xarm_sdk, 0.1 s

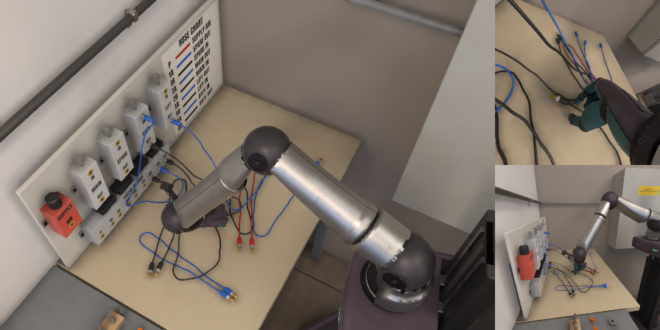R 552 -174 16, 15 -13 -98, -64 -77 0, 12, tips 15 28 124, 15 66 125, 6 44 74, -10 40 66, -21 39 60. Base. Camera 245 507 1280, 16 -57 -80, -96 -27 0
arm.set_servo_cartesian([551.8, -174.1, 15.9, 179.8, -11.7, -39.8])
arm.set_gripper_position(108)
arm.move_thumb(15.3, 27.7, 124.3)
arm.move_index(15.4, 65.8, 125.3)
arm.move_middle(6.3, 44.0, 73.8)
arm.move_ring(-9.8, 40.1, 65.8)
arm.move_little(-21.2, 38.7, 60.0)
base.move(0.0, 0.0, 0.0)

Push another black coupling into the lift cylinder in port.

arm.set_servo_cartesian([562.1, -183.0, 14.9, 179.8, -11.7, -39.8])
arm.set_gripper_position(107)
arm.move_thumb(15.6, 27.3, 123.9)
arm.move_index(15.4, 66.4, 125.2)
arm.move_middle(6.3, 43.9, 74.1)
arm.move_ring(-9.8, 40.1, 65.6)
arm.move_little(-20.9, 38.6, 60.1)
